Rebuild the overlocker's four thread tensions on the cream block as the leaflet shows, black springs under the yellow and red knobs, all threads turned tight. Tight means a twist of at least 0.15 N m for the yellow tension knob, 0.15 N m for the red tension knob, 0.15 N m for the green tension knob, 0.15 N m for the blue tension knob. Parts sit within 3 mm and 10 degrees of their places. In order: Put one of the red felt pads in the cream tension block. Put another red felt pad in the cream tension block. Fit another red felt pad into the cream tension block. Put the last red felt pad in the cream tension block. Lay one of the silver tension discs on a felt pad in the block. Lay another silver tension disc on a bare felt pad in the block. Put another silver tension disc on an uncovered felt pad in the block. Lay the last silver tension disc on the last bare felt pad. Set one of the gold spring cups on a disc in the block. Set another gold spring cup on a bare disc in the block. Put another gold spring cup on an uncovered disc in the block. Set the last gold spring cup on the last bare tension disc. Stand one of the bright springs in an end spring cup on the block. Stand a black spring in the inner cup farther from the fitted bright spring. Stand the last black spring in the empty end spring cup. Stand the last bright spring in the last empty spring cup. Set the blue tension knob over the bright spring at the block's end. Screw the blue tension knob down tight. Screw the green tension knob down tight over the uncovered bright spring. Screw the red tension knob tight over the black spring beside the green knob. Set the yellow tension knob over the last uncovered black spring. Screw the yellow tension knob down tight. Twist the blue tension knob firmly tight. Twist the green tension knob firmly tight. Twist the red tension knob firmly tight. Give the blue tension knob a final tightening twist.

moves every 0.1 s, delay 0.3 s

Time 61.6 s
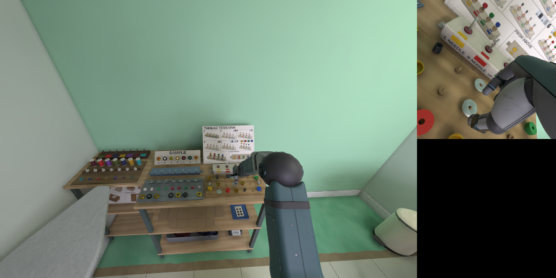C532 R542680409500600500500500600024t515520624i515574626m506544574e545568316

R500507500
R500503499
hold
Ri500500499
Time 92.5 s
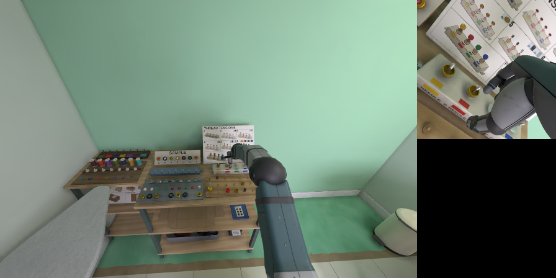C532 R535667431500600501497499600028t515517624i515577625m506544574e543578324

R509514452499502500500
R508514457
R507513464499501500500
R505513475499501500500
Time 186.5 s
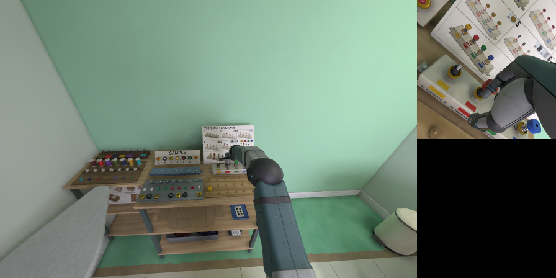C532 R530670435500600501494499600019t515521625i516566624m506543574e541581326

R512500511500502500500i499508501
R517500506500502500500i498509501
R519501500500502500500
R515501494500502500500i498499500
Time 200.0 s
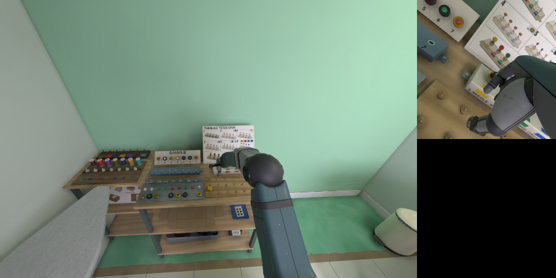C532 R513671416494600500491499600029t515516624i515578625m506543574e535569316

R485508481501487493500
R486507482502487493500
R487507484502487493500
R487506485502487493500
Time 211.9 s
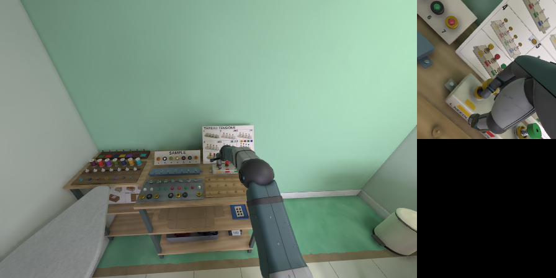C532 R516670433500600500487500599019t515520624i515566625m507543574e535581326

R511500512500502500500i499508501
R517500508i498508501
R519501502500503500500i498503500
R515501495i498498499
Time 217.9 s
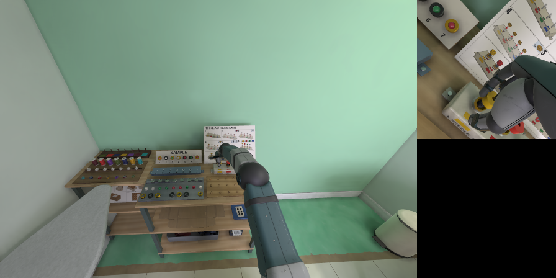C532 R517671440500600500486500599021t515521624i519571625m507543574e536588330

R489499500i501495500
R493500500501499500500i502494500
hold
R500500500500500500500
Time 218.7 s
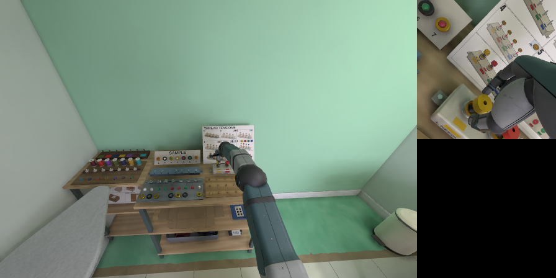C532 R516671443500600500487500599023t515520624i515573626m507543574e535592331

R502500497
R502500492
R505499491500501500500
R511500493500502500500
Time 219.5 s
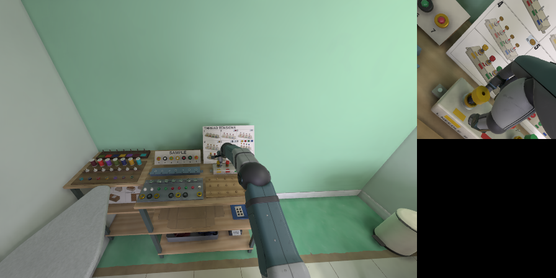C532 R520671439500600500489500599024t515520624i515577626m507543574e537587329

R494500488
R488500490499498500500i501497500
R482501494499497500500
R478502499500497500500
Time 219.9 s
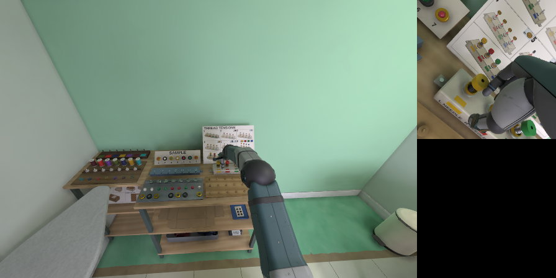C532 R521671434500600500489500599022t515520624i514572625m507543574e537582326

R479502505500497499500i501505501
R486502510i500508501
R495501512i500507501
R502499512i499504500m500500501
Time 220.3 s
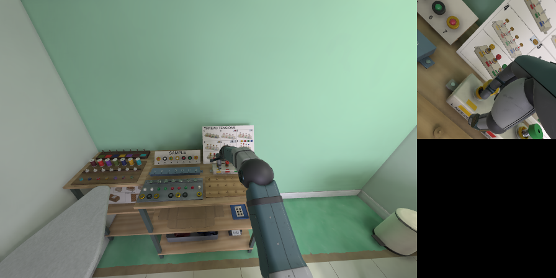C532 R514671433500600500485500599019t515521624i516566625m507543574e535582326

R507500510500501500500
R511500508500502500500
R516499506
R520499504501503500500i497508501
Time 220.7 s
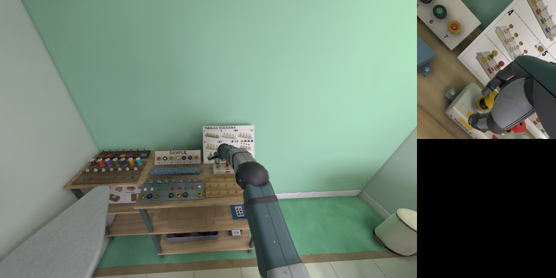C532 R514671438500600499485501599020t515521624i517569625m507543574e534587329

R521499506
R520499512500503501500i495510501
R517499515i494511501
R513500512500502501500i493513501
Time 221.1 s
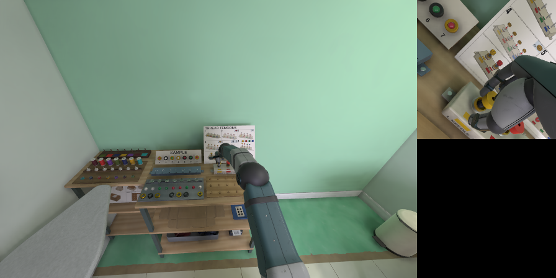C532 R516671439501600500486500599019t515521624i520567625m507543574e536588329

R501500504500500500500i496503500
R492499500501499500500i500497500
R494500500i501495500
R499500500i502495500
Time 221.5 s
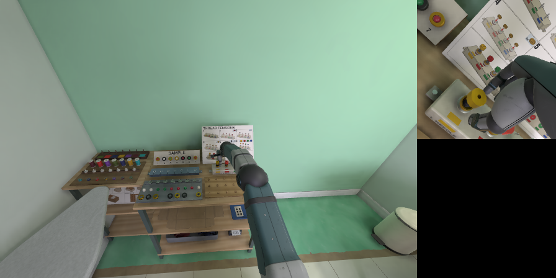C532 R517671443500600499487501599025t515521624i513578626m507543574e535592331

hold
R499499500501494496500t501503500i501496499
R499498500502484489500t500501500i500499500
R499499499504478484500
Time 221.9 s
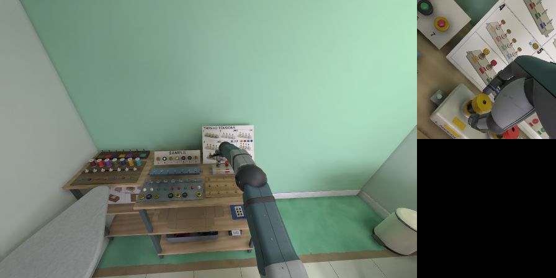C532 R516671443500600500487500599023t515520624i515573626m507543574e535592331

R499500498506476483500
R498500498506481486500
R499500499
hold
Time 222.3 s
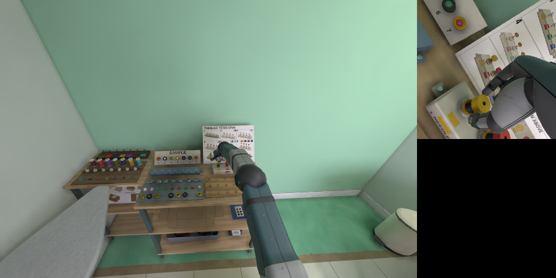C532 R516671443517598507463500593021t515522624i515572626m507543574e534592331

R500500500500500500500
hold
hold
Rt500504500i500494500
hold
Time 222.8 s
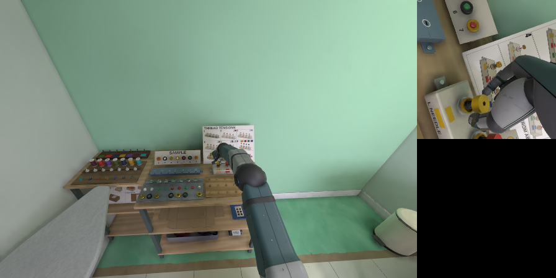C532 R516671443524596514451500587021t515522624i515572626m507543574e533590330

Rt500504500i500493500
Rt500504500i500493500
Rt500504500i500498499
Rt500501500i500499499
R501500499t501513497i502483495m500500498
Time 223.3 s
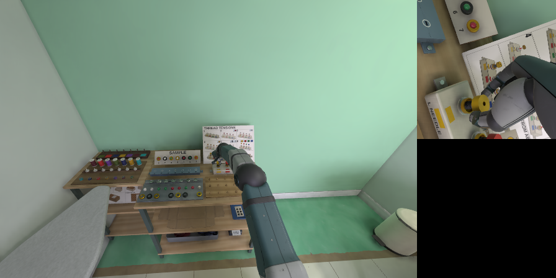C532 R516670443524596514451500587015t515525624i515567626m507543574e533590330

Rt502526491i505470489m500500497
Rt504536484i508461481m500500497
Rm500500497
R501499500498505503500t504535484i508461480m500500497
R502499501495513510500m500500497
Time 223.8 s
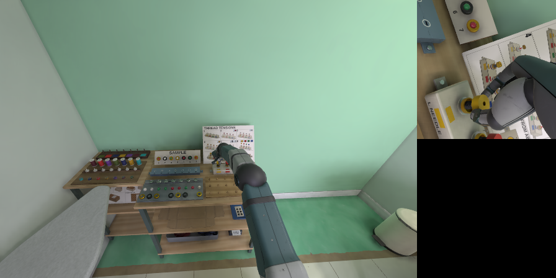C532 R516671443524596514451500587010t515529624i515564626m507543572e533590330

R503499501494519514500m500500497
R503499501495521515500
R504499500496522515500t507536484m500500497
R505499500498522515500
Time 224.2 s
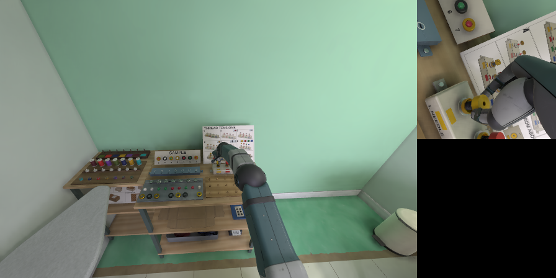C532 R516670443519598508460500591010t514529624i515564626m507543569e534591330

R505500499499522515500t512536484i507463481m500500497
R506500498500522516500
R507500498501521516500t516536484m500501498
R507500497502521516500
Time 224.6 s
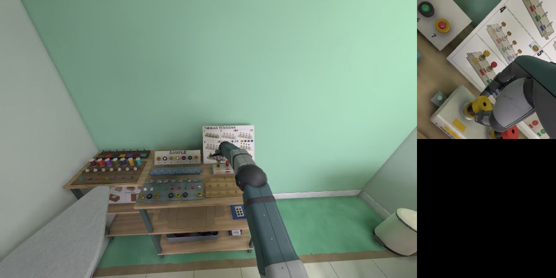C532 R516670443494600500494499600009t507529623i516563625m507543566e535591330

R507501497504521517500t521535485m500501499
R507501496506521518500
R507502496507520519500
R507503496509519520500t523533485
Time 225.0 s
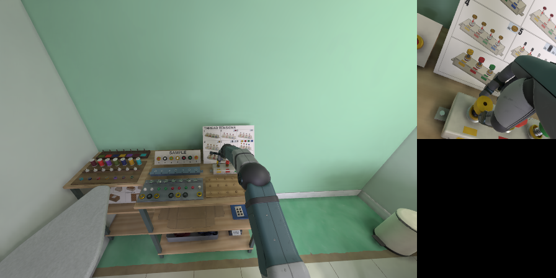C532 R516670443471596508525499597007t503531622i517563626m507544563e537587328

R506503496508515516500
R505502497504507508500t524533485i506462480
hold
R504501499501501501500
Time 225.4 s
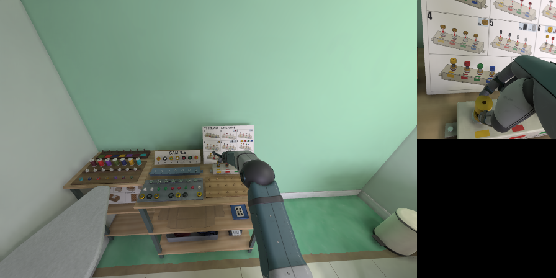C532 R516670443453584526549500587007t504532622i517564626m507545563e537583327

Rt524532485
hold
Rt514517495i502478492
R505500499t493501499i501500500
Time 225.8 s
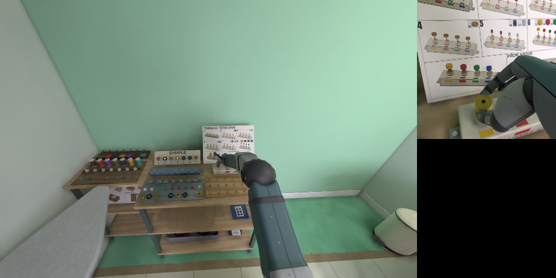C532 R516670442449580532554500584008t505532622i517565627m507545563e537582326

R506498497t487496500i501504501
R505498497t491495499i500506500
R504496499t494491499i499510499m500499503
R502494500t500490500i498509498m500499506
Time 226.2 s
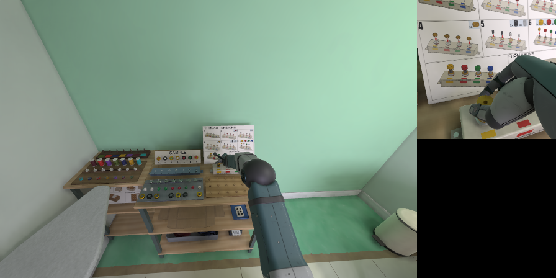C532 R516670443449580533554500584007t519532623i517564626m507545563e538582326

R501492500498498497500t503493501i498504499
R501489501496494493500t505498502i499499500m499500506
R502487502494491490500t505500501m499500506
R503487502494490489500
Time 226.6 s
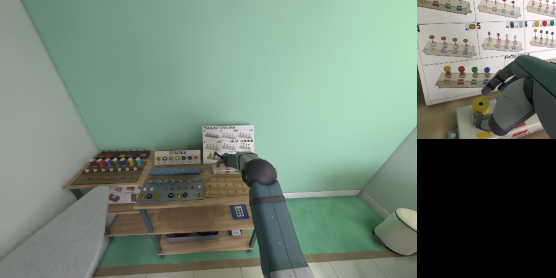C532 R517669442450580532554500584024t509521623i516576625m507543567e538581326

R507490502494490489500
R515493502495491489500
R520496502496492490500
R521497502496492490500
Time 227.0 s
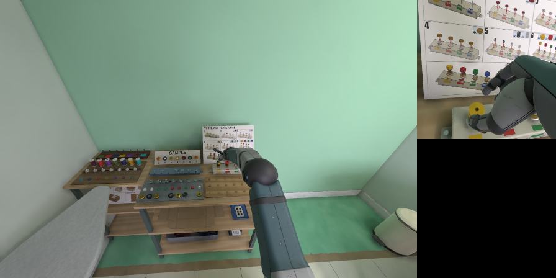C532 R518664443458588521544500590024t514520624i515574626m506543573e538581325

R523498503496492490500
R525500503497493491500
R526502502498492491500
R526502502498492491500
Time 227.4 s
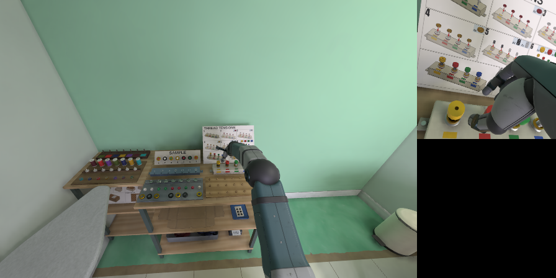C532 R527662443472596509531500595024t515520624i515574626m506543574e542583327

R526502502498492491500
R526502501498492491500
R526503501499492491500
R526503502499492491500
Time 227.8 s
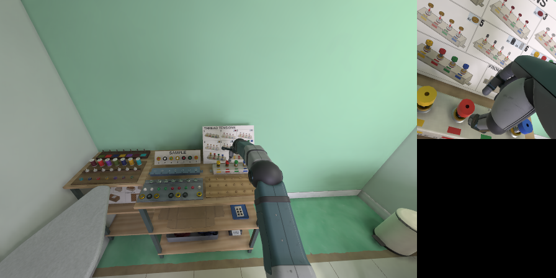C532 R539663444485599503519500598024t515520624i515574626m506543574e546587329

R525502502499492491500
R522502501500491491500
R520502500500491491500
R519502501500491491500
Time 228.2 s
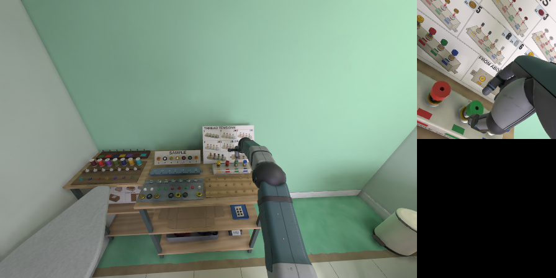C532 R551664445499600500507500600024t515520624i515574626m506543574e550590330

R517502501500491491500
R513502500501490491500
R510501499502489491500
R509501499502489491500
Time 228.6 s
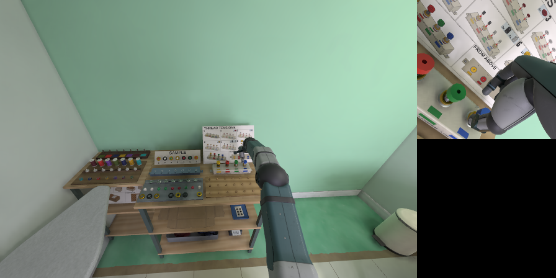C532 R559665445511599501494500600024t515520624i515574626m506543574e552591331

R506501500501492493500
hold
R501500500500499499500
hold
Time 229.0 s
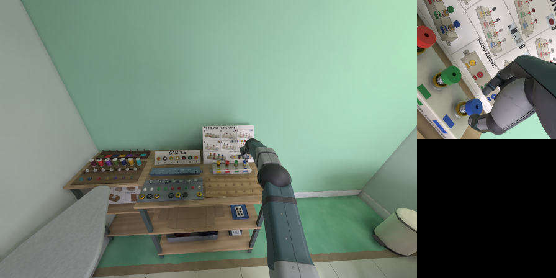C532 R565665445526596506477500597024t515520624i515574626m506543574e553590330

hold
R500506500t501502500i500496499
R500511501t501507499i501491498m500500499
R500512501t500503500i500496500m500500501
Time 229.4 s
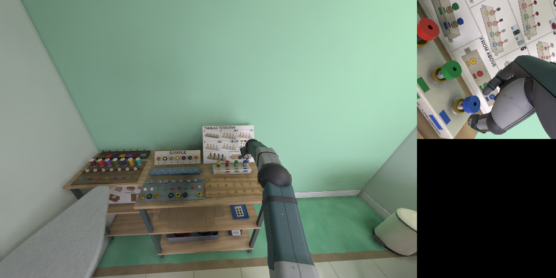C532 R565666446527596507475500597024t515520624i515574626m506543574e553590330

R500509500t500508499i500493499m500500498
Rt500497501i499504501m500500501
R500501500
Rt500495501i500505501
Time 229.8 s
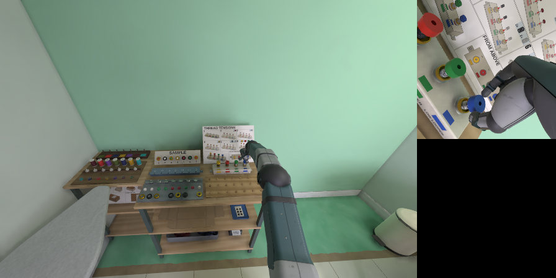C532 R565670446527596507475500597017t515524624i516568625m506543574e553592331

Rt500498500i500502500
Rt500506500i500494500
Ri500494500
Ri500494500
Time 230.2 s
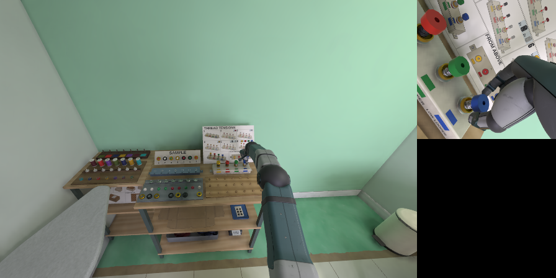C532 R565670446527596507475500597021t515522625i516572626m506543574e553592331

Rt500505500i500494500
Rt500508498i500492498
Rt502522493i503478492m500500497
Rt504534485i506466484
Rt505536483i507464482m500500497
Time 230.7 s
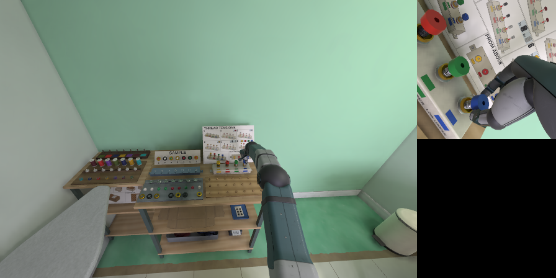C532 R565670446527596507475500597013t515527625i515566626m506543574e553592331

R499499500500502501500t504537483i507464482m500500497
R500499500499509507500m500500497
R501499501498517513500m500500497
R502499501499521516500m500500497
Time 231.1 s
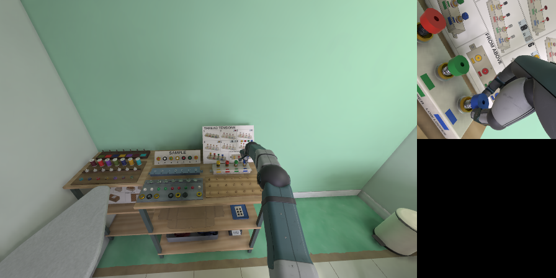C532 R565671446527596507475500597010t515530624i515565625m506543571e553592331

R503499500500521516500
R503499500501521515500t510537483m500500497
R504499500502521515500
R504499499503521515500t515536483m500500497
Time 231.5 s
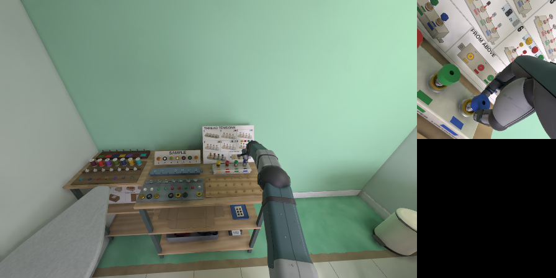C532 R565671446506600500504499600009t509530624i516564625m506544567e555595332

R505500498504521515500
R505500498506521515500
R504500497508521515500t517536483m500501499
R504501496510521516500
